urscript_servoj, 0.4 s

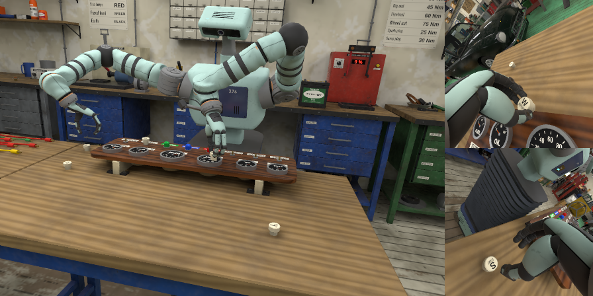R joints 92 116 -101 98 -73 105 24, 323 -484 78, 0 1 -100, -36 93 1, 41, tips 13 13 104, 20 66 105, 5 66 105. L joints 136 35 -111 109 -120 96 -70, 490 44 114, 2 -1 -100, -73 -68 0, 19, tips 13 -25 104, 20 -56 105, 5 -56 105. Torso joints 167. Base. Camera 1295 215 390, -94 -17 -30, -20 98 6
servoj([1.6016, 2.0308, -1.7634, 1.7149, -1.2719, 1.8290, 0.4269]) # right
rq_move(127) # right
set_thumb([0.013, 0.013, 0.104]) # right
set_index([0.020, 0.066, 0.105]) # right
set_middle([0.005, 0.066, 0.105]) # right
servoj([2.3676, 0.6058, -1.9358, 1.9028, -2.0870, 1.6827, -1.2226]) # left
rq_move(195) # left
set_thumb([0.013, -0.025, 0.104]) # left
set_index([0.020, -0.056, 0.105]) # left
set_middle([0.005, -0.056, 0.105]) # left
set_torso([0.167])
set_base([0.000, 0.000, 0.0000])

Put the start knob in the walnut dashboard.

servoj([1.5682, 2.0017, -1.7860, 1.6743, -1.2785, 1.8064, 0.3729]) # right
rq_move(126) # right
set_thumb([0.013, 0.012, 0.104]) # right
servoj([2.3791, 0.5961, -1.8162, 2.1304, -1.8834, 1.9425, -0.7450]) # left
rq_move(241) # left
set_thumb([0.014, -0.040, 0.100]) # left
set_index([0.019, -0.048, 0.103]) # left
set_middle([0.005, -0.049, 0.102]) # left
set_base([0.000, 0.000, -0.0005])
